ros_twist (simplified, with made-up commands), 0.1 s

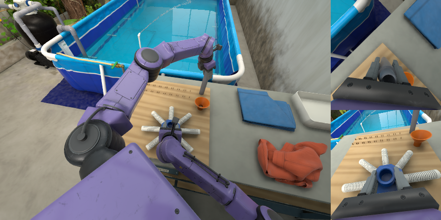R 357 292 95, 61 57 -54, 68 -73 0, 46. L 725 360 170, 32 -12 -94, -34 -94 0, 35. Base. Head 47 53. Camera 101 55 678, 41 44 -80, 73 -68 0

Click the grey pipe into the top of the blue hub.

right_twist: {linear: {x: 0.000, y: 0.000, z: 0.000}, angular: {x: 0.00, y: 0.00, z: 0.00}}
right_gripper: {position: 0.035}
left_twist: {linear: {x: 0.002, y: 0.001, z: 0.055}, angular: {x: 0.00, y: 0.00, z: 0.00}}
left_gripper: {position: 0.025}
cmd_vel: {linear: {x: 0.000, y: 0.000}, angular: {z: 0.00}}
head: {pan: 0.00, tilt: 0.00}
